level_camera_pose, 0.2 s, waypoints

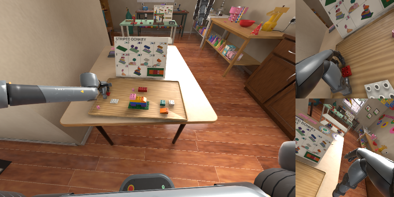R 214 72 525, 0 100 0, 26 0 97, 96, tips 17 -13 122, 29 106 123, 6 107 125, -18 107 121. L -289 485 498, 0 100 1, 19 1 -98, 25, tips 17 -18 108, 27 -75 109, 6 -44 75, -13 -40 67. Base. Camera 1224, 0 73 68, 100 0 0
R553518381500600500526500597096t500500500i500500500m500500500r500500500 L428621374500600501519501402025t500500500i500500500m500500500r500500500 B500500500

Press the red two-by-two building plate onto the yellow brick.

R554518381500600500526500597096 L428621375501600501519501402025t500498500i499502500 B501500500
